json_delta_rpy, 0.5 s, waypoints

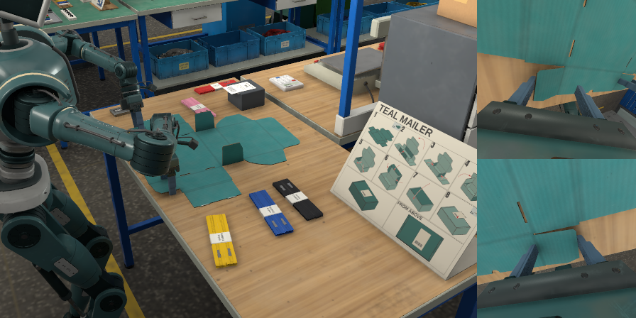R 360 -164 17, -1 4 -100, 1 -100 -4, 76. L 356 164 46, 1 -40 -91, 1 -91 40, 76. Base. Camera 83 -1348 849, 34 78 -53, 91 -41 -1

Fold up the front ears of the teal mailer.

{"right": {"position": {"x": -0.3, "y": 2.7, "z": 0.2}, "rotation": {"roll": 0.5, "pitch": 0.0, "yaw": 0.1}, "grip": 0.68}, "left": {"position": {"x": -0.3, "y": -59.8, "z": 19.7}, "rotation": {"roll": 3.5, "pitch": 0.4, "yaw": 0.0}, "grip": 0.68}, "base": {"forward": -0.1, "left": 0.0, "turn_left": 0.0}}
